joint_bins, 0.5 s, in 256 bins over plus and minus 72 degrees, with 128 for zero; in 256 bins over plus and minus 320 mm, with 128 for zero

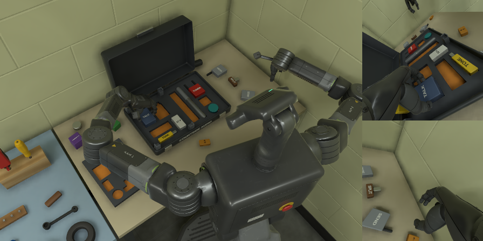R joints 58 62 -58 104 40 -87 76, 502 -398 144, -1 0 -100, 77 -64 0, 44, tips 15 17 124, 24 76 125, 7 76 125, -10 40 66, -21 39 59. L joints 82 39 -105 66 128 -48 -67, 551 194 50, 0 0 -100, -26 97 0, 51, tips 15 -12 124, 24 -78 126, 6 -78 125, -10 -43 56, -22 -42 51. Torso joints 355. Base. Camera -319 355 1268, 53 -20 -82, -35 -94 0

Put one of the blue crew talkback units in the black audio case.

128 128 128 128 128 128 128 115 128 128 128 128 128 128 128 128 128 128 128 128 128 128 128 127 127 129 127 128 128 127 145 128 138 129 128 123 129 128 123 129 128 128 128 128 128 128 128 128 128 128
